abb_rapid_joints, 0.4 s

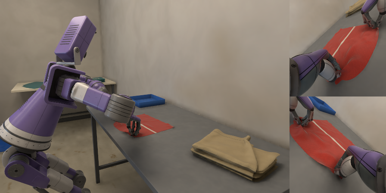R joints 103 66 -98 140 31 -62 68, 405 -150 815, 0 0 -100, 94 33 0, 0, tips 13 40 124, 17 50 125, 3 49 125, -12 47 122. L joints 103 56 -98 138 31 -67 71, 412 100 814, 0 0 -100, -92 39 0, 0, tips 15 -43 121, 21 -55 124, 4 -54 123, -13 -53 122. Torso joints 360. Base. Camera -15 -1122 1273, 45 87 -22, 89 -46 -1
T_ROB_R: MoveAbsJ [103.2,66.4,-98.3,140.1,31.4,-62.4,68.5], vmax, fine, tool0;
T_ROB_R: g_MoveTo 0.0;
T_ROB_R: Set_thumb [12.7,39.5,124.2];
T_ROB_R: Set_index [17.1,49.6,125.1];
T_ROB_R: Set_middle [3.0,48.8,125.1];
T_ROB_R: Set_ring [-12.2,47.1,122.0];
T_ROB_L: MoveAbsJ [103.1,55.9,-97.6,137.7,31.2,-66.8,70.9], vmax, fine, tool0;
T_ROB_L: g_MoveTo 0.0;
T_ROB_L: Set_thumb [15.3,-42.8,121.5];
T_ROB_L: Set_index [20.8,-55.0,124.2];
T_ROB_L: Set_middle [3.8,-53.6,123.3];
T_ROB_L: Set_ring [-12.6,-52.7,121.6];
Set_torso [360.2];
Set_base [0.0,0.0,0.0];

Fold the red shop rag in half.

T_ROB_R: MoveAbsJ [103.6,66.1,-97.9,139.7,32.2,-62.8,68.5], vmax, fine, tool0;
T_ROB_R: Set_thumb [17.0,60.2,115.9];
T_ROB_R: Set_index [19.4,36.2,119.8];
T_ROB_R: Set_middle [4.1,43.2,122.3];
T_ROB_R: Set_ring [-12.2,47.4,122.0];
T_ROB_L: MoveAbsJ [103.2,55.5,-97.6,137.4,31.5,-67.7,71.1], vmax, fine, tool0;
T_ROB_L: Set_thumb [18.5,-64.0,112.7];
T_ROB_L: Set_index [20.1,-41.6,118.8];
T_ROB_L: Set_middle [4.1,-49.3,121.3];
T_ROB_L: Set_ring [-12.6,-51.5,121.6];
Set_base [0.1,0.0,0.0];
